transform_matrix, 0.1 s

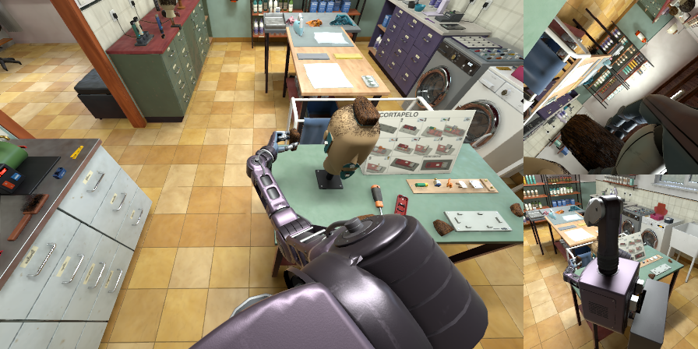R 499 -455 1136, -27 -96 2, 96 -27 -7, 34, tips 13 15 104, 20 61 105, 5 63 105, -8 36 47, -18 35 42. Base. Head -35 53. Camera 112 -45 1650, 50 -34 -80, -57 -82 0
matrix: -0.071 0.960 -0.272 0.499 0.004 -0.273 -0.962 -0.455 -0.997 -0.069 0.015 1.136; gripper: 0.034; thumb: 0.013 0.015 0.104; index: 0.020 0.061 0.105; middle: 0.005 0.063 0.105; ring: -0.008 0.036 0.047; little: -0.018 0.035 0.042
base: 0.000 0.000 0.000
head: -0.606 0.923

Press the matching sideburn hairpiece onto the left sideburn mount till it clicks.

matrix: -0.032 0.900 -0.436 0.485 0.009 -0.436 -0.900 -0.466 -0.999 -0.032 0.006 1.135; gripper: 0.019; thumb: 0.014 0.042 0.096; index: 0.019 0.048 0.102; middle: 0.004 0.050 0.101; ring: -0.009 0.035 0.047
